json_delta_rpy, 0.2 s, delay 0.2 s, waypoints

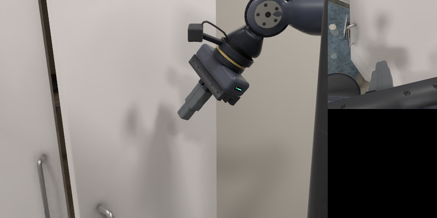R 164 319 1229, 22 59 -77, 79 35 50, 0. Camera -421 360 1390, 97 0 -25, -1 -100 -5

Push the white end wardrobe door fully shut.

{"arm": {"position": {"x": -2.4, "y": 30.9, "z": 7.8}, "rotation": {"roll": -1.0, "pitch": -13.0, "yaw": -3.1}}}
